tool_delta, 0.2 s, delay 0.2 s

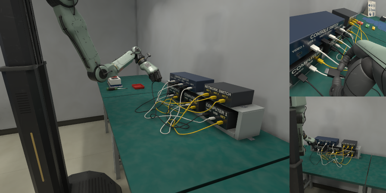R 84 257 1158, 32 93 16, 52 -3 -85, 6, tips 23 39 129, 24 73 130, 8 54 75, -14 52 67. Base. Camera 1211, -1 30 95, 100 2 0

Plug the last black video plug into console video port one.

R544500521488499529494t501511495i502488493m500500500r500500499 B500500500
